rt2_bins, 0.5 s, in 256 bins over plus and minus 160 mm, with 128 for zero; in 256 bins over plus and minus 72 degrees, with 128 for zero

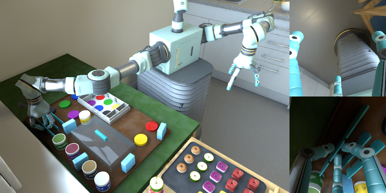R -27 -827 813, 1 -4 -100, -16 99 -4, 17, tips 0 -16 147, 15 8 147, -14 8 147. L 452 -12 946, 0 0 -100, 0 -100 0, 142, tips 0 82 147, 71 -41 147, -71 -41 147. Base. Camera 816 -891 1547, -60 48 -63, 64 77 -2

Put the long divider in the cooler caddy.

0 128 128 128 128 128 128 255 128 132 128 124 126 128 131 125 128 128 128 128 128 128 128 0 128 128 128 128 128 128 128 128 128 128 128 128
